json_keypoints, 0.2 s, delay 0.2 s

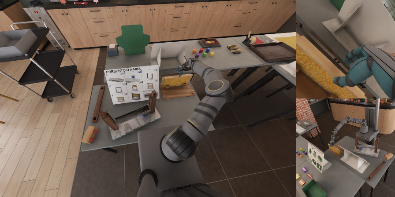R 618 -218 163, 0 0 -100, 100 0 0, 43, tips 13 12 104, 17 67 105, 4 67 106. Base. Camera 9 147 772, 54 -8 -84, -15 -99 0
{"arm": {"points": [617.9, -217.7, 282.7, 587.0, -217.6, 162.6, 649.8, -217.5, 162.9], "thumb": [12.6, 11.5, 104.4], "index": [17.4, 67.0, 105.1], "middle": [3.7, 66.9, 105.6]}, "base": [0.0, 0.0, 0.000]}

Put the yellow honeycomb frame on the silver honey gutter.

{"arm": {"points": [617.3, -217.6, 272.5, 587.3, -217.3, 152.4, 647.9, -217.2, 152.6], "thumb": [12.6, 15.0, 104.4], "index": [17.4, 65.6, 105.1], "middle": [3.7, 65.4, 105.5]}, "base": [0.2, 0.0, 0.000]}
